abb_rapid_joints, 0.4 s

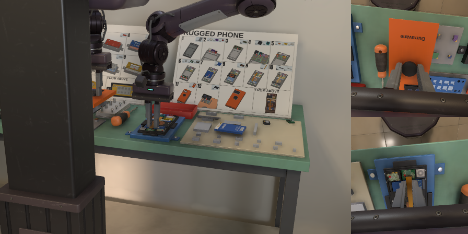R joints 58 22 -97 89 -69 -29 155, 372 -46 885, 0 0 -100, 1 100 0, 10. L joints 71 41 -100 101 -70 -19 149, 411 159 952, 0 0 -100, 0 100 0, 28. Torso joints 911. Base. Camera -723 -377 1283, 92 22 -31, 24 -97 2
T_ROB_R: MoveAbsJ [58.2,21.6,-97.5,89.1,-69.0,-29.2,154.5], vmax, fine, tool0;
T_ROB_R: g_MoveTo 9.7;
T_ROB_L: MoveAbsJ [71.2,40.7,-100.1,101.4,-70.3,-18.6,148.8], vmax, fine, tool0;
T_ROB_L: g_MoveTo 28.1;
Set_torso [910.7];
Set_base [0.0,0.0,0.0];

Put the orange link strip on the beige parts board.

T_ROB_R: MoveAbsJ [59.3,22.8,-96.3,91.8,-71.5,-28.9,156.4], vmax, fine, tool0;
T_ROB_R: g_MoveTo 0.0;
T_ROB_L: MoveAbsJ [71.2,40.8,-100.1,101.6,-70.3,-18.7,148.9], vmax, fine, tool0;
T_ROB_L: g_MoveTo 0.1;
Set_base [-0.1,0.0,0.0];
